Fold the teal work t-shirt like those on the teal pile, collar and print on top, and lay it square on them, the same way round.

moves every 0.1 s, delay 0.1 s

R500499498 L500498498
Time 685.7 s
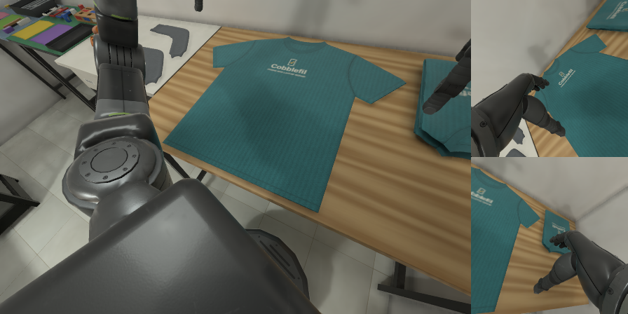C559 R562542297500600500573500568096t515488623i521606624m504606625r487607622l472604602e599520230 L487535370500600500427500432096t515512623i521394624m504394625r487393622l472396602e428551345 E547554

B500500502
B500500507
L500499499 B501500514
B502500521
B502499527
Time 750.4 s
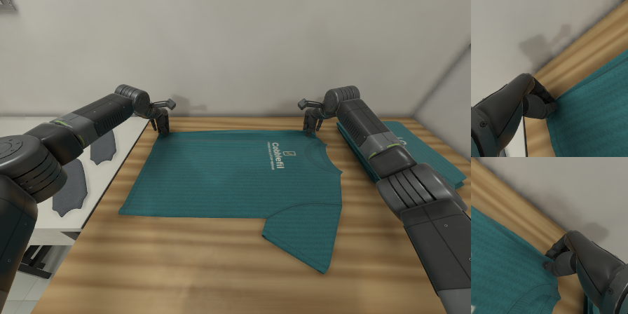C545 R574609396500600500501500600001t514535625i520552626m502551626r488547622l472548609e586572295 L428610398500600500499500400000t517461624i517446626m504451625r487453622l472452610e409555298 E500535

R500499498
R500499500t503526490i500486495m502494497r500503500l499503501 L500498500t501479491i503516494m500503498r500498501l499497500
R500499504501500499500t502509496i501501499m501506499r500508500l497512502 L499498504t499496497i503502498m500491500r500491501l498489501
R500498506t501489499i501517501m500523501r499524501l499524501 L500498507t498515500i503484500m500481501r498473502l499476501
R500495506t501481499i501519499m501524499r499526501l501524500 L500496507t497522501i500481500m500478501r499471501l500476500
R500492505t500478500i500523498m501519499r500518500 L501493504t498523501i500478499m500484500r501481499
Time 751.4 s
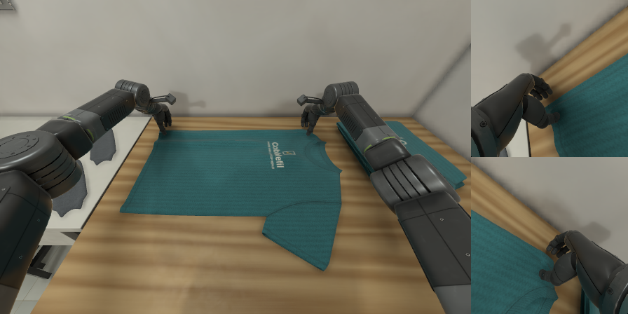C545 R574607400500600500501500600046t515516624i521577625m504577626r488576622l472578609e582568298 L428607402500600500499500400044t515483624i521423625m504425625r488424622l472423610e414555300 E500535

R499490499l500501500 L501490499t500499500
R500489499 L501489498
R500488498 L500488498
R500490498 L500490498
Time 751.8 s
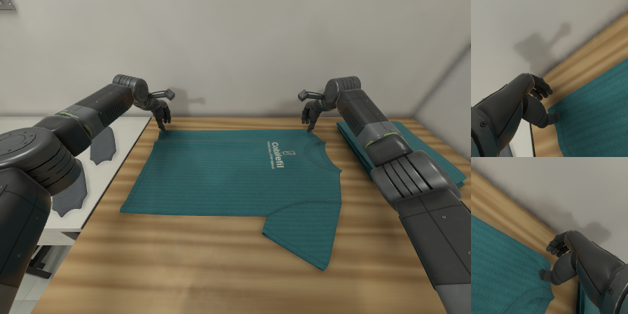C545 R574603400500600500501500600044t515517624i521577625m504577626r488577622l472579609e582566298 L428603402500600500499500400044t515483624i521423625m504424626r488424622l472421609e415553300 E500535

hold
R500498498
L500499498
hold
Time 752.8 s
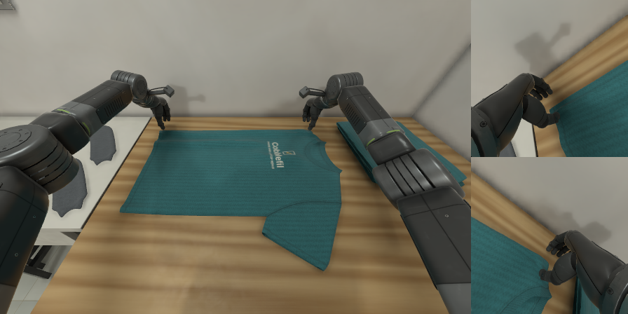C545 R575601400501600500501500600044t515517624i521577625m504577626r488577622l472579609e582565298 L429601402500600500499500400044t515483624i521423625m504424626r488424622l472421609e415552300 E500535

hold
R499494492 L500493492
R499488484 L500488485
R499481475e526504488 L500481476501500499500e468486486
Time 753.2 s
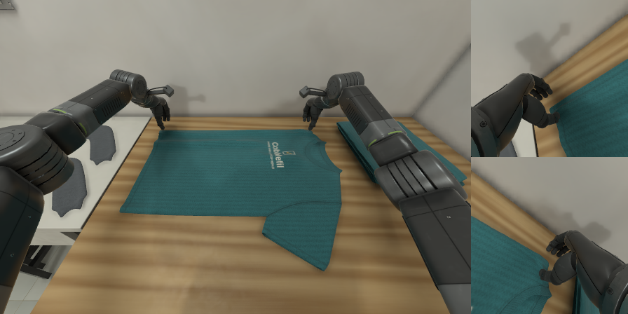C545 R574600398501600500501500600044t515517624i521577625m504577626r488577622l472579609e583565297 L428599400500600500499500400044t515483624i521423625m504424626r488424622l472421609e413552299 E500535

R499477469499500501500 L501480468
R498481462 L501481461
R498487456 L501487456
R498493453 L500494453
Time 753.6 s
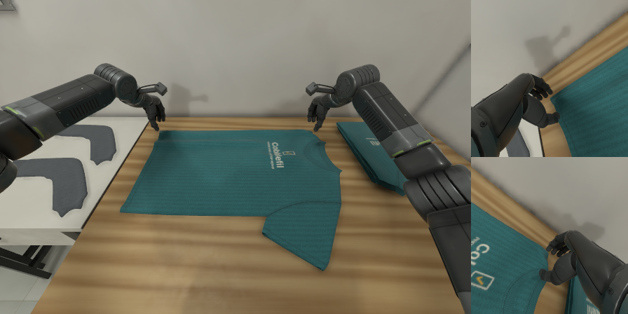C545 R574593386500600500501500600044t515517624i521577625m504577626r488577622l472579609e596568291 L429592388500600501499501400044t515483624i521423625m504424626r488424622l472421609e398546291 E500535

R499497451 L500499451e468496472
R499500449 L501500450e471496471
R500501448 L501501449
R500501448 L501501448
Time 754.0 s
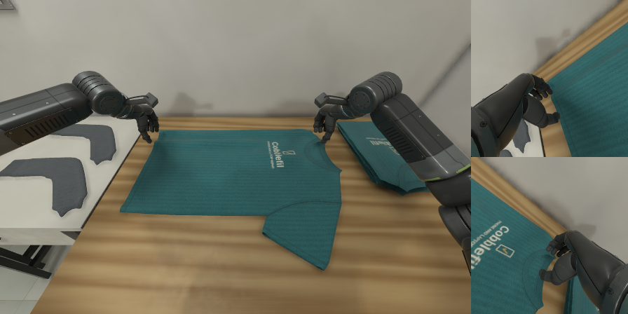C545 R573592366500600500501500600044t515517624i521577625m504577626r488577622l472579609e609573280 L429592368500600501499501400044t515483624i521423625m504424626r488424622l472421609e384544279 E500535

R499502449e526501470 L501503448
R499505452 L501506451
R499509453 L501510454
R499513459 L501514460
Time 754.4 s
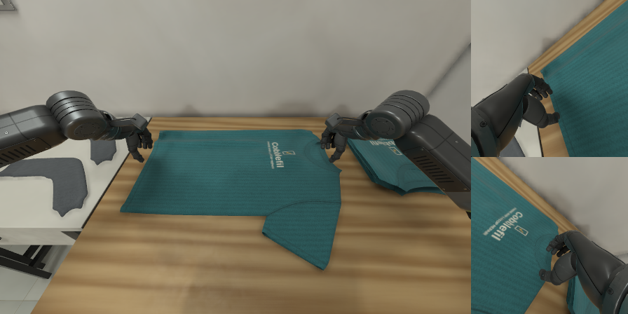C545 R572594346500600501501499600044t515517624i521577625m504577626r488577622l472579609e619574268 L429594348500600501499501400044t515483624i521423625m504424626r488424622l472421609e374546267 E500535

R499516466500500500500 L501516466
R499515475 L501515474e493504486
R499511482 L501511482500500500500e495502490
R500505490 L501505491e498499495
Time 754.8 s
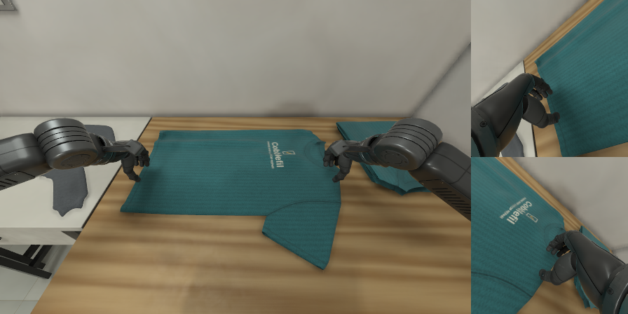C545 R572599334500600501501499600044t515517624i521577625m504577626r488577622l472579609e626575257 L429600336500600501499501400044t515483624i521423625m504424626r488424622l472421609e369548259 E500535

L500501496e499501498
Le500499499
hold
R500498499
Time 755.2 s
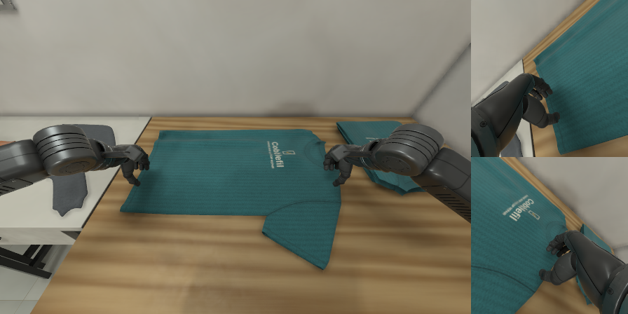C545 R572601333500600500501500600044t515517624i521577625m504577626r488577622l472579609e627575255 L429601335500600501499501400044t515483624i521423625m504424626r488424622l472421609e368549257 E500535

hold
hold
hold
R500499500 L500499500
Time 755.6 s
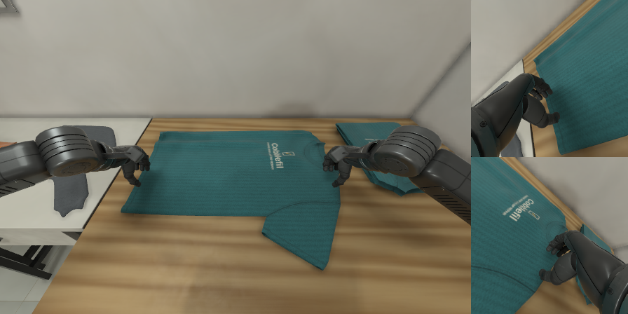C545 R572601333500600500501500600044t515517624i521577625m504577626r488577622l472579609e627575255 L429602335501600501499501400044t515483624i521423625m504424626r488424622l472421609e368549258 E500535

L500499500
R500499500
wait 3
R502505502 L500504503
R503511504 L499510506
R503515504 L498514507
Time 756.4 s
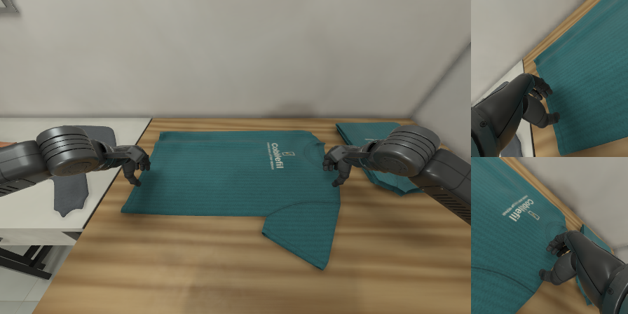C545 R572602334500600500501500600044t515517624i521577625m504577626r488577622l472579609e626575255 L429602336501600501499501400044t515483624i521423625m504424626r488424622l472421609e369549258 E500535

R502514503 L499514505
R501514502 L500514502500500501500
R501513501 L500514501
R501509500 L499509500
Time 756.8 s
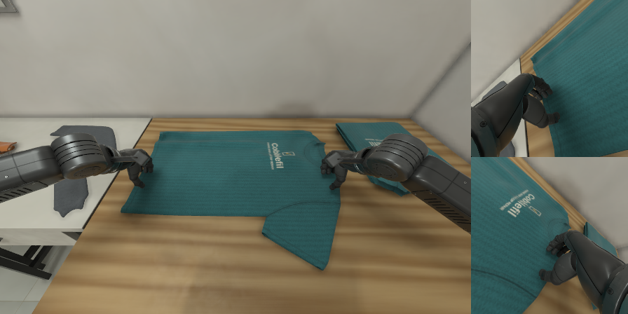C545 R573608335500600500501500600044t515517624i521577625m504577626r488577622l472579609e626577254 L429608338500600501499501400044t515483624i521423625m504424626r488424622l472421609e369551260 E500535

R500503499500500501500
R500499499 L500499499
hold
hold
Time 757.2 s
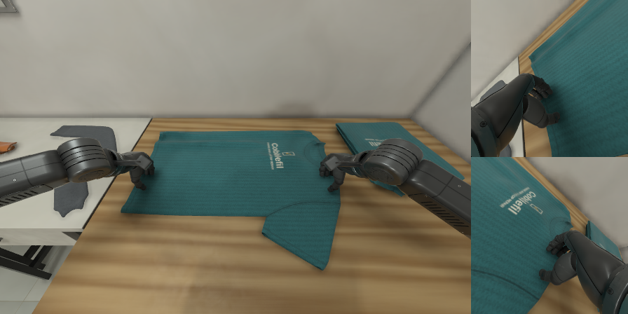C545 R573611335499600500501500600044t515517624i521577625m504577626r488577622l472579609e626578254 L428611338500600501499501400044t515483624i521423625m504424626r488424622l472421609e370552260 E500535

R500500499 L500500499
R500503499 L500503499
R500504499 L500504499
R500504500 L500504499
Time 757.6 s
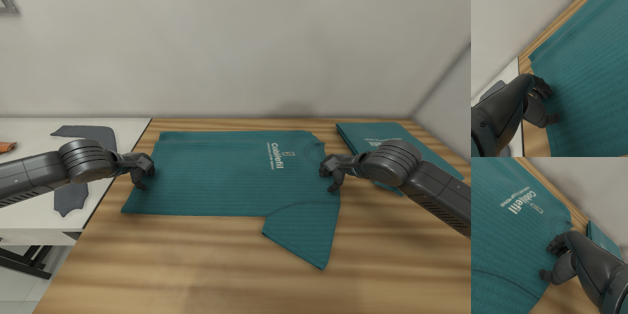C545 R573612335499600500501500600044t515517624i521577625m504577626r488577622l472579609e626578254 L429612338500600501499501400044t515483624i521423625m504424626r488424622l472421609e370552261 E500535

R500503500 L500503500
R500503499 L500503499
R500504499 L500503499
Rt499500500
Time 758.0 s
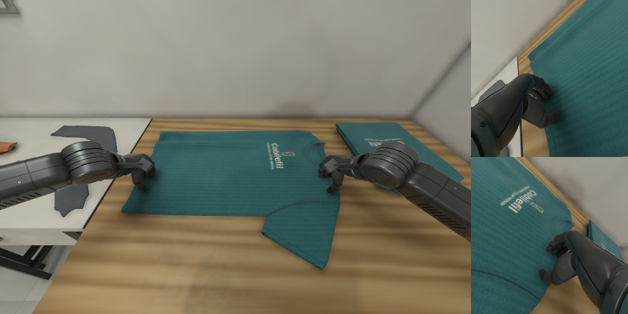C544 R573613336499600501501499600044t515517624i521576625m504576625r488577622l472579609e626579254 L429613339500600501499501400044t515483624i521423625m504424625r488424622l472421609e370553261 E500535

hold
R500503499 Li501501500
hold
hold
Rm500501500
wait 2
Rt500505500i500495500m500495500r500495500l500495500 Lt500495500i500505500m500505500r500506500l500506500
hold
Rr500495500l500495500 L500503499499500500500i500505500m500505500r500506500l500506500
Rt500504500i500495500m500496500r500495500l500495500 Lt500495500i500505500m500505500r500506500l500506500
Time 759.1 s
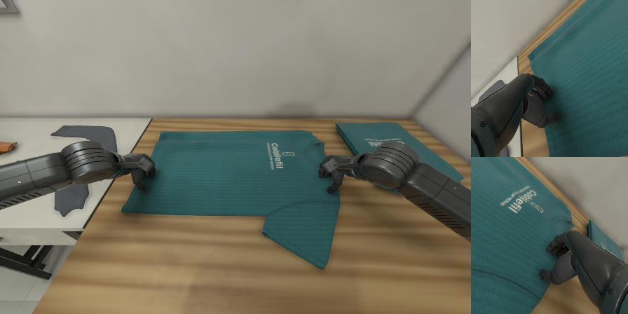C544 R573613336499600501501499600039t515519624i521573625m504573625r488573622l472575609e626579254 L429613339500600501499501400039t515481624i521427625m504427625r488428622l472426609e370553261 E500535

Rt500504500i500495500m500496500r500495500l500495500 Li500505500m500505500r500506500l500505500
Rt500504500i500495500m500496500r500495500l500495500 Lt500496500i500505500m500505500r500506500l500505500
Rt500505500i500495500m500496500r500495500l500495500 Lt500495500i500506500m500505500r500506499l500505500
Rt500505500i500495500m500496500r500495500l500495500 Lt500495500i500506500m500505500r500506499l500505500
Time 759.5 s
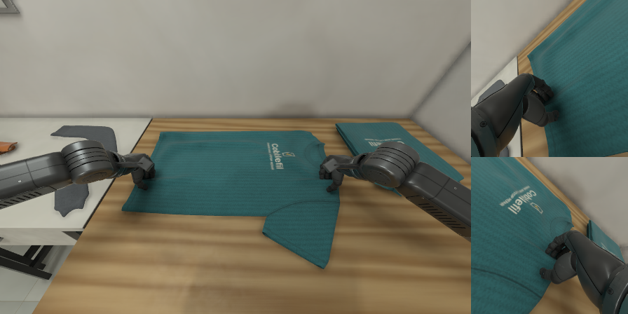C544 R573613336499600500501500600033t515521624i521569625m504569625r488568622l472569609e626579254 L429613339500600501499501400031t515478624i521431626m504433625r488435622l472432609e370553261 E500535

Rt500506500i500495500m500496500r500495500l500495500 Lt500494500i500506500m500505500r500506500l500505500
Rt500506500i500494500m500496501r500495500l500495500 Lt500494500i500506500m500505500l501505500
Rt500506500i500494500m500496501r500495500l500495500 Lt500494500i500506500m500505500r500504500l501505500
Rt500507500i500494500m500495500r500495500l500495500 Lt500494500i500507500m500505500r500505500l500505500
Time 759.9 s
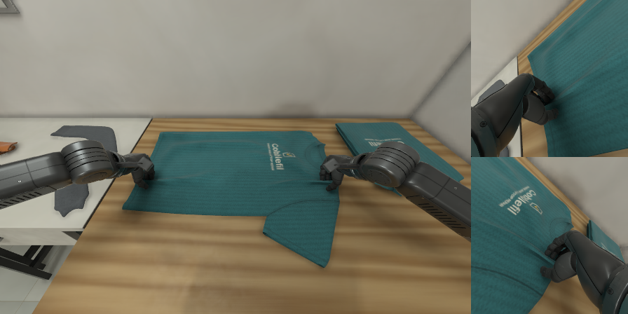C544 R573613336499600500501500600024t515525625i521564626m504564625r488562622l472563609e626579254 L429613339500600501499501400020t515473625i521438626m504438625r488442622l472438609e370553262 E500535

R500503499t500507500i500493500m500494500r500495500l500495500 Lt500493500i500507500m500505500r500505500l500504500
Rt500507500i500493500m500494500r500495500l501495500 Lt500493500i500507500m500505500r500505500l500505500
Rt500507499i500492499m500495500r500495500l501495500 L499503499t500493500i500508499m500505500r500505500l500505500
R500503500t500507500i500492499m500494500r500495500l500495500 Lt500492499i500509498m500506500r500505500l500505500
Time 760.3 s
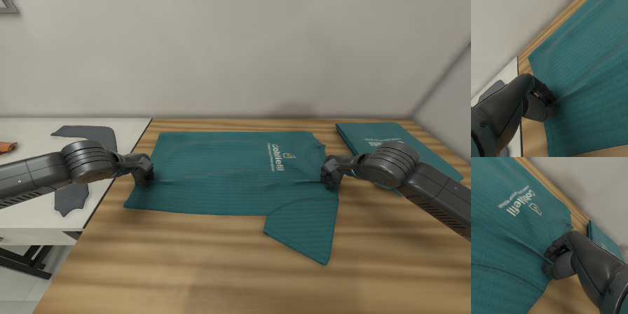C544 R573613336499600501501499600011t515531625i521557626m504558626r488555622l472557609e626579254 L429613339500600501499501400008t515468625i521444627m504444626r488447622l472444609e370553261 E500535

Rt500507500i500493499m500494500r500494500l500495500 Lt500491499m500506500r500504500l500505500
Rt500507500i500494499m500495500r500495500l500495500 Lt500496499m500506499
Rt500503499m500494500 Lt501490497i499506498m500503498
Rt500513496i499493497m500496498 Lt501480494i498510496m500505497
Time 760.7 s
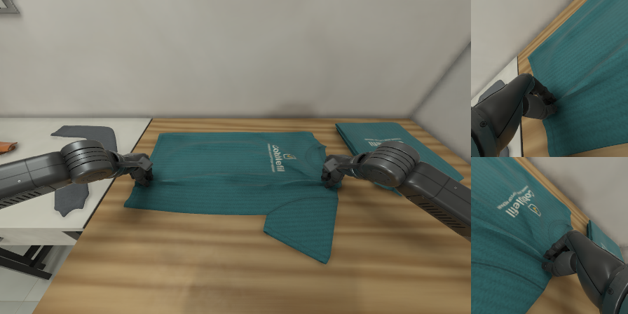C544 R573613336499600501501499600002t515534626i521551626m504552626r488549622l472551609e626579254 L429613339500600501499501400002t515466626i522449626m504449627r488452622l472450609e370553261 E500535

R500504499t501522493i499489496m501494497 Lt502473490i498514494m501507496
Rt502530489i498487494m501493496 Lt503471489i498515493
Rm501493496
Li494513494
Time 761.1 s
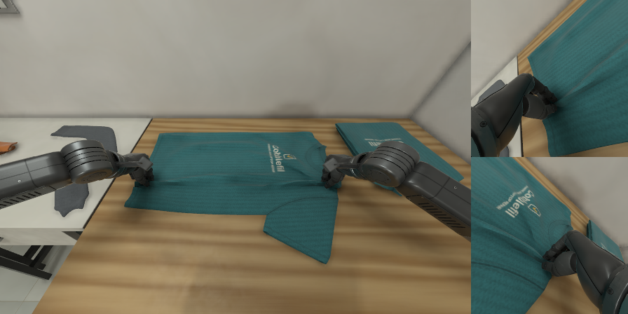C544 R573613336499600501501499600000t515535626i521550626m504551626r488548622l472549609e626579254 L429613339500600501499501400000t515464625i525451625m505449626r488453622l472451609e370553262 E500535

Li493511495
hold
Lt504475490i497514494
hold
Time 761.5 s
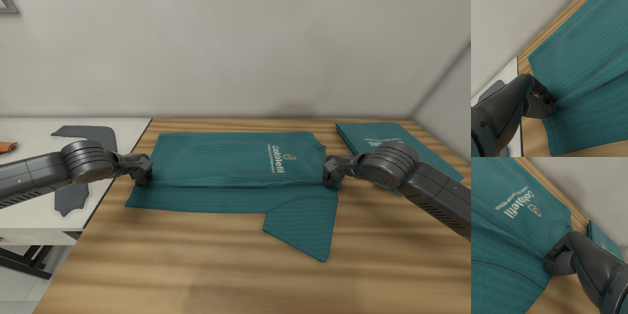C544 R573613336499600501501499600000t514536625i517551626m504551626r488548622l472549609e626579254 L429613339500600501499501400000t513463625i520449626m505449626r488453622l472451609e370553261 E500535

hold
hold
hold
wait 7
R501499500499500499500 L499498500
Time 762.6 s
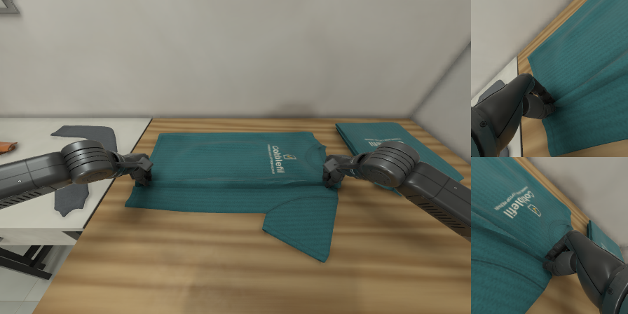C544 R573613336499600501501499600000t514536625i517551626m504551626r488548622l472549609e626579254 L429613339500600501499501400000t512463625i518449626m505449626r488453622l472451609e370553262 E500535

R500494501499501499500 L499493501499501500500
R500487502 L499486503
R500480503 L499480503
R500474505 L500475504
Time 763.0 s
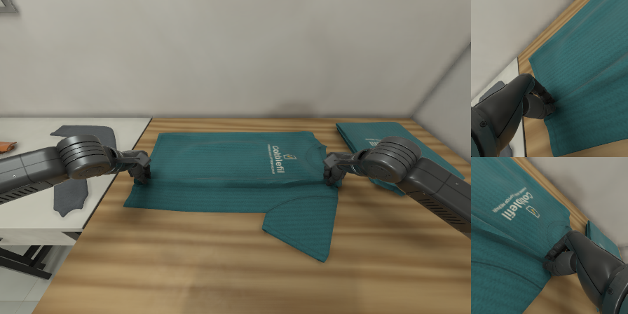C545 R573609336500600499502501600000t514536625i517551626m504551626r488548622l472549609e626578255 L428609339500600500498500400000t512463625i518449626m505449626r488453622l472451609e370552261 E500535

R500473507 L500473507
R500472510 L500473510501500500500
R500474512501500500500 L500473512
R500474514 L500474514501500500500
